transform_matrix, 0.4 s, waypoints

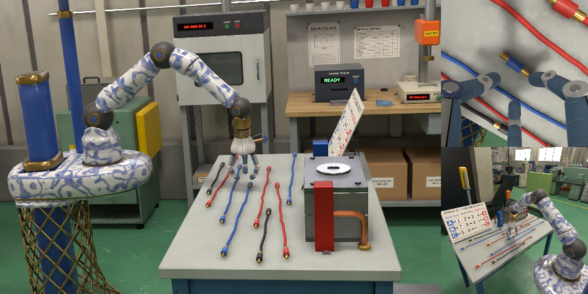R 581 -72 895, 1 14 -99, -6 -99 -14, 42, tips 0 -29 146, 25 15 146, -25 15 146. Base. Camera 610 -2053 1525, -5 97 -26, 100 4 -6
matrix: 0.998 -0.056 0.007 0.581 -0.056 -0.988 0.144 -0.072 -0.001 -0.144 -0.990 0.895; gripper: 0.042; thumb: 0.000 -0.029 0.146; index: 0.025 0.015 0.146; middle: -0.025 0.015 0.146
base: 0.000 0.000 0.000

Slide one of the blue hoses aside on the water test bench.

matrix: 0.979 0.206 -0.014 0.587 0.206 -0.977 0.061 -0.064 -0.001 -0.063 -0.998 0.888; gripper: 0.038; thumb: 0.000 -0.026 0.146; index: 0.022 0.013 0.146; middle: -0.023 0.013 0.146
